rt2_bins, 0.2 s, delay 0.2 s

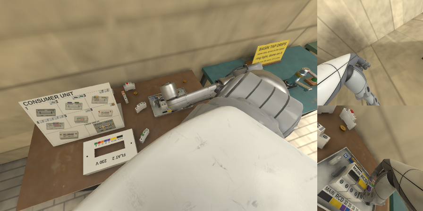R 404 -446 79, -20 -32 -92, 89 -45 -4, 24, tips 14 23 134, 16 77 135, 7 49 68, -12 47 61. L 378 538 671, 84 -53 7, -54 -84 7, 104, tips 9 10 133, 25 -112 135, 6 -113 135, -11 -113 131. Base. Head -43 58. Camera 101 -47 759, 38 -36 -85, -69 -73 0

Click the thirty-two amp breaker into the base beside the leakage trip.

0 127 129 127 126 121 128 234 128 128 128 128 128 128 128 128 128 128 128 128 128 128 128 128 128 128 0 128 128 128 128 128 128 128 128 128 128 128 128 128 128 128 128 128
